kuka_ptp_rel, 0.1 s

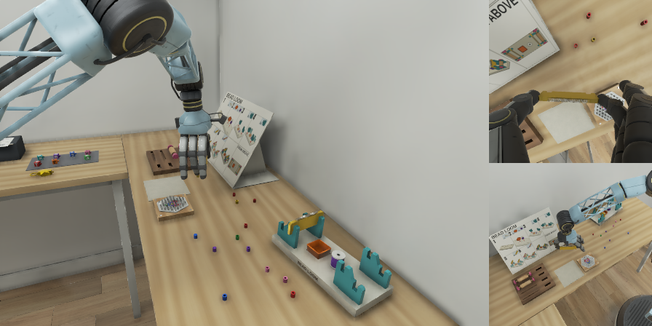R joints 24 54 64 95 120 -67 13, 757 181 118, 9 -7 -99, -71 -70 -1, 105, tips 0 -69 176, 30 96 176, 0 60 178, -30 97 176. Torso joints 459. Base. Camera 283 -665 529, 56 73 -40, 80 -61 2

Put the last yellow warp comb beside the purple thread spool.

PTP_REL {A1 2.35, A2 -0.66, A3 -0.10, A4 0.42, A5 0.53, A6 0.22, A7 -0.11}
GRIP(90.7)
